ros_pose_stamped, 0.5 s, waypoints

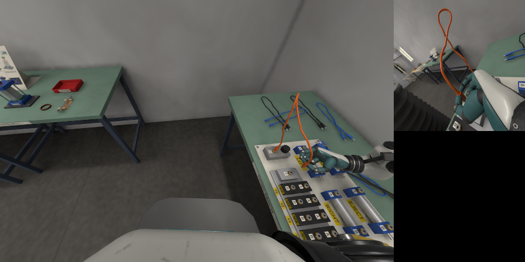R 299 -418 139, -37 86 -34, 92 39 0, 1, tips 18 35 105, 18 57 108, 7 45 62, -10 43 56, -22 42 51. Base. Head 2 52. Camera 69 -5 644, 61 2 -79, 3 -100 0
pose: {position: {x: 0.2992, y: -0.4176, z: 0.1394}, orientation: {x: -0.452, y: -0.683, z: -0.316, w: 0.478}}
gripper: {position: 0.0009}
thumb: {thumb_x: 0.0178, thumb_y: 0.0350, thumb_z: 0.1053}
index: {index_x: 0.0185, index_y: 0.0570, index_z: 0.1075}
middle: {middle_x: 0.0066, middle_y: 0.0447, middle_z: 0.0625}
ring: {ring_x: -0.0100, ring_y: 0.0426, ring_z: 0.0558}
little: {little_x: -0.0218, little_y: 0.0417, little_z: 0.0508}
base: {forward: 0.0000, left: 0.0000, turn_left: 0.000}
head: {pan: 0.030, tilt: 0.905}

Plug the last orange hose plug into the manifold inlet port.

pose: {position: {x: 0.2928, y: -0.4012, z: 0.1021}, orientation: {x: -0.451, y: -0.683, z: -0.317, w: 0.479}}
gripper: {position: 0.0003}
thumb: {thumb_x: 0.0177, thumb_y: 0.0429, thumb_z: 0.1024}
index: {index_x: 0.0208, index_y: 0.0460, index_z: 0.1006}
middle: {middle_x: 0.0066, middle_y: 0.0452, middle_z: 0.0619}
ring: {ring_x: -0.0100, ring_y: 0.0432, ring_z: 0.0552}
little: {little_x: -0.0218, little_y: 0.0427, little_z: 0.0498}
base: {forward: -0.0001, left: 0.0000, turn_left: 0.000}
